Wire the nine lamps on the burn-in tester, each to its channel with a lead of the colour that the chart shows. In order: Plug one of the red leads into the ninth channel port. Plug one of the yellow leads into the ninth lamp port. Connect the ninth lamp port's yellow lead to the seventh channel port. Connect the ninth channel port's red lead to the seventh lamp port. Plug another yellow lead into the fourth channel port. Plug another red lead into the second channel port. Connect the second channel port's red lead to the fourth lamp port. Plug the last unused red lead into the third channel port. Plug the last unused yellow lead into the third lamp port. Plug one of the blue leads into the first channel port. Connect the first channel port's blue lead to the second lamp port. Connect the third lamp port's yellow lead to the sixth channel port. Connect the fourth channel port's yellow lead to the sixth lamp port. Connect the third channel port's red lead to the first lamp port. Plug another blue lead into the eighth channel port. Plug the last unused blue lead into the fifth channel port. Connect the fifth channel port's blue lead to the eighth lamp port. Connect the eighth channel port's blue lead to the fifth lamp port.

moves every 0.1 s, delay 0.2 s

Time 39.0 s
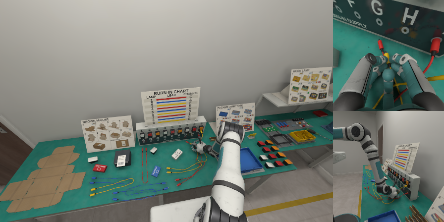C540 R563749422456562565576564491017t500484646i515495647m507508645r513482592l493497642e576616346

Rl511506492
Rm493493494l509506493
hold
hold
Rm492493493
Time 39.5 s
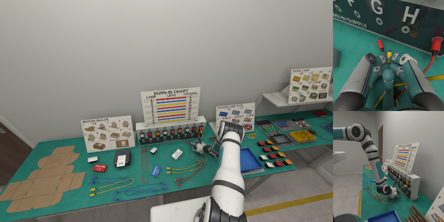C540 R563749421456562565577564491016t500484647i515495647m507507644r513482592l495497641e576615346

hold
hold
Rm490489490l513506489
hold
Rl512506490
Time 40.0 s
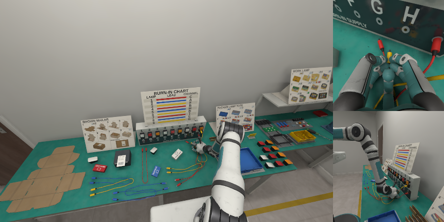C540 R563749421456562565577564491016t500484647i515495647m507507644r513482592l495497641e576615346

Rr499501501
Ri500501500
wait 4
Rm504506500l493498500
Ri499500499
Rm504506500
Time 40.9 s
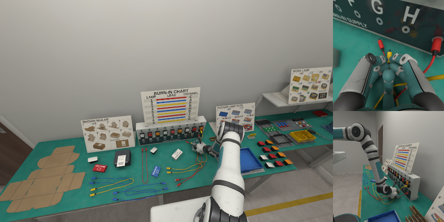C540 R563749421456562565577564491016t500484647i516495647m507507644r513482592l496497641e576615346

Rm505506500l490497503
Rm504507501l493498503
Ri501500501m504507502l496499503
Rm503506503
Rm501505503l500500501
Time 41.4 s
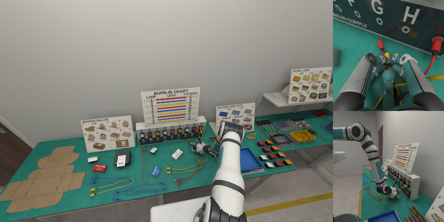C540 R563749421456562565577564492023t500484647i515495646m513515643r513483592l484493644e576615346

Rm497501502l500500501
Rm494498501
Rm492497500
Rm492498500
Rm494500499l500501500
Rm498503499l500501499
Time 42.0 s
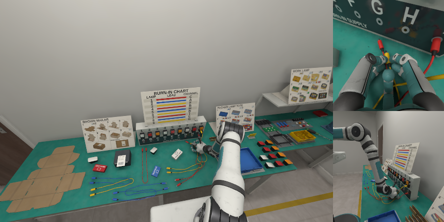C540 R563749421456562565577564491018t500484647i516495647m509511644r513483592l485493644e576615346

Rm502507500
R500500500501494500500m504506500l499501499
R501499502501487500500m505506500l499500500
R502499503500489500500m508507502
R502500501m509506504
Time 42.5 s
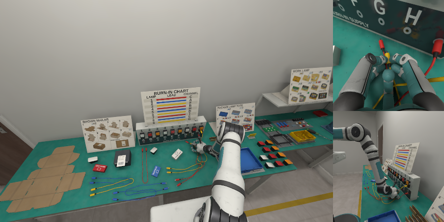C540 R563749422449562560577564501021t500484646i516495647m511514642r512483593l485494643e577617346

Rm506503504l500500501
Rm500498502
R500499499m494496500
R500499500m491497500l499500501
R500500501m488498499l498500501
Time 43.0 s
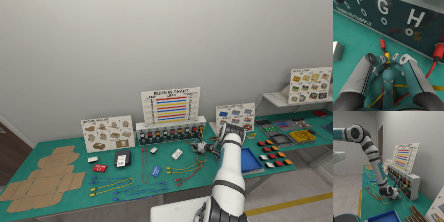C540 R563749422448562559577564502023t500484647i516495647m516514645r512483593l485493644e578618346

Rm489499498l498500501
Rm491501497
Rm497505498l498501500
Rm503507500l498502500
Rm506505500l498502499
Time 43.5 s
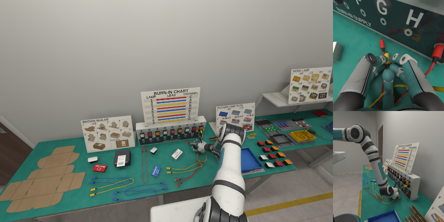C540 R564749422448562559577564502016t500484646i516495647m504510641r512483593l485493644e578618346

Rm510505503
Rm514507505l497502500
hold
hold
Rm492497501l507504500
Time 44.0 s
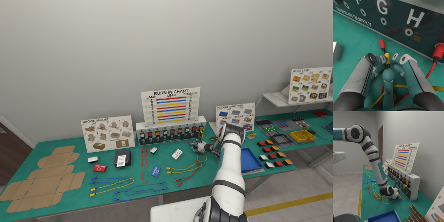C540 R563749422448562559577564502026t500484646i516495647m519517644r512483593l484493643e578618346

Rm490497500l506504500
Rm491498500
Rl503502499
hold
hold
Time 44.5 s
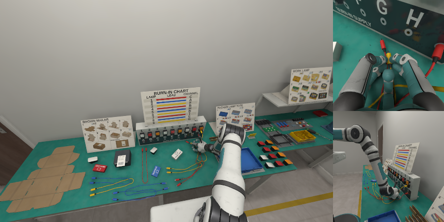C540 R564749422448562559577564502021t500484647i516495647m513512645r512483593l490497643e578618346

hold
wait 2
Rm493496500l512504493
Rm491493496
Rl512503492
Rm493495495l512503491
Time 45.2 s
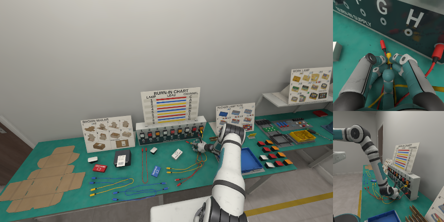C540 R564749422448562559577564502018t500484646i516495647m510510645r512483593l497499639e578618346

Ri499500499l512504490
Ri498500499m493496496
hold
Ri497500498
Ri496501498
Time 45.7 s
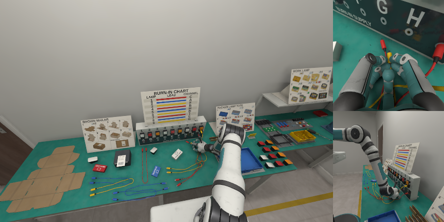C540 R563749422448562559577564502018t500484646i516495647m511509644r512483593l498499639e578618346

hold
hold
R500491498501502500500
R500484497501505500500
R498480497500510500500
R494480496499514500500
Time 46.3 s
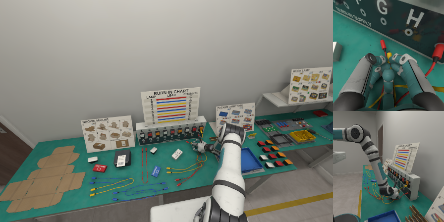C540 R564746422450561561577564499018t500484646i515495646m511509645r512483593l498499639e577615345

R489482496499516500500
R485486497500517500500
R483489498500517500500
R481492499500516499500
R480495499500516499500
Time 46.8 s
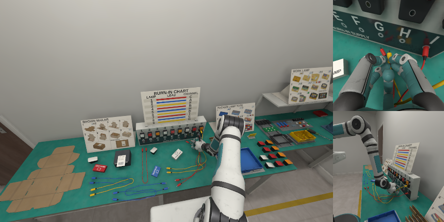C540 R558738421469562572573564477018t500484646i515495646m511509645r512483593l498499639e568602347

R479497499499516500500
R480497499499512500500
R483497499500506499500
R490498499501503500500
hold
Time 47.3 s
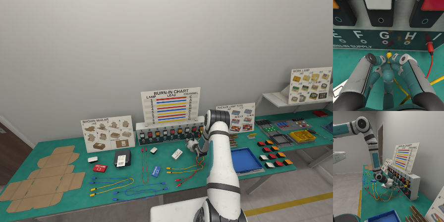C540 R549736421486563576567563460018t500484646i515495646m511509645r512483593l498499639e554597349

R500499499500500500500
hold
hold
hold
hold
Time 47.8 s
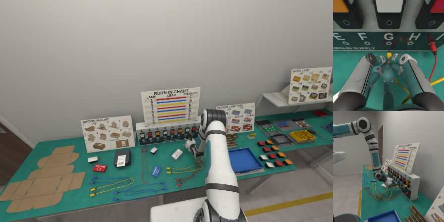C540 R548736421487563577566563459018t500484646i515495646m511509645r512483593l498499639e552597350

Ri501501501m489490491
Ri502501502
Ri502501502l512504490
Ri501502501m489492492l512505490
Ri500502499
Ri498502497
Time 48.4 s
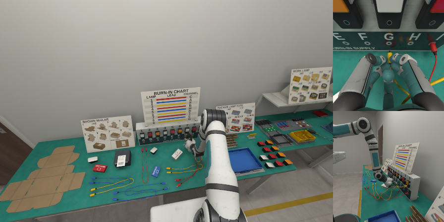C540 R548736421487563577566563460018t500484646i517495648m511508644r512483593l498498639e552597350

Ri497501497
hold
hold
R497500505500502500500
R495500511500504500500
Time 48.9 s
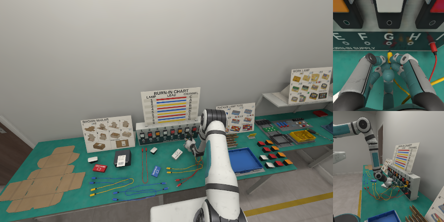C540 R548736421487563577566563460017t500484646i517495646m510508644r512483593l498498639e552597350

R495500512500504500500
R496499511
R498499509
R499499507
R500499505
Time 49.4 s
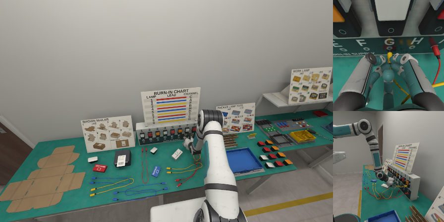C540 R546736427491563577564563456017t500484646i516495646m510508644r512483593l498498639e549599350

R500498505
R500498504500500500500
hold
hold
R500499502
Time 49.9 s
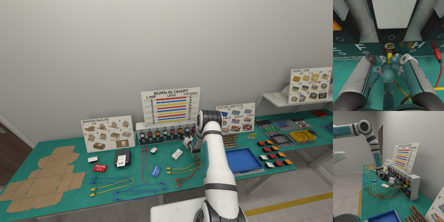C540 R545737429491563577564563456018t500484646i516496646m510509644r512483593l497500639e548599351

hold
hold
hold
R500498504
R499497506
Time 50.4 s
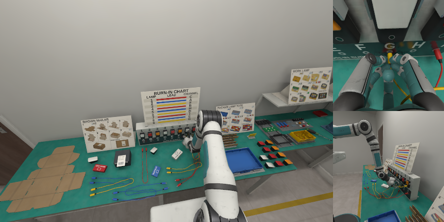C540 R545737429491564577564563456018t500484646i516496646m510509644r512483593l497500639e548600351

R499497508i500499501
R499496510i500498502
R499495512l513502490
R499495512m490489491
R499496509i500501499
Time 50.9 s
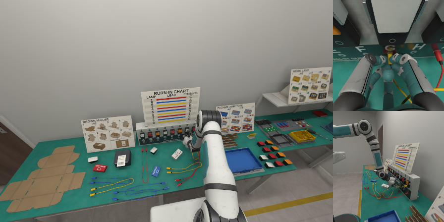C540 R545736431491564576564562455018t500484646i516494648m509511644r512483593l496502639e548599351

R499495509
R500497507m491487491l514500490
R500499504
R501500500
R502500496
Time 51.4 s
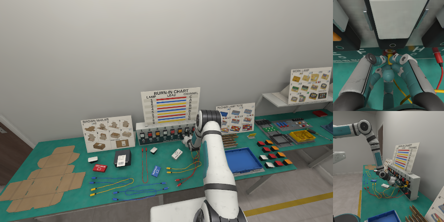C540 R545736431491564576564562455018t500484646i516495646m510511644r512483593l497501639e548599351

R501500496
Rm490491492l512504490
Ri499501500l512505490
Ri498501500
Ri497502500
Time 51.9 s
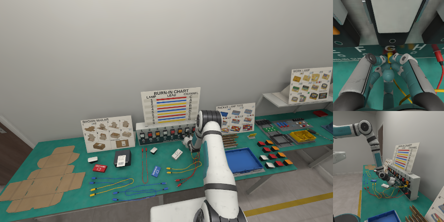C540 R545737430491563577564563456018t500484646i516494647m511508643r512483593l498499639e548600351

hold
Ri497503498m502503499l491497505
Rm504506500l492497502
Ri497503497m505506500l493497501
Ri500500499m504505501l491497503
Ri502498500m501501501l491497504
Ri504496501m499500501l494498503
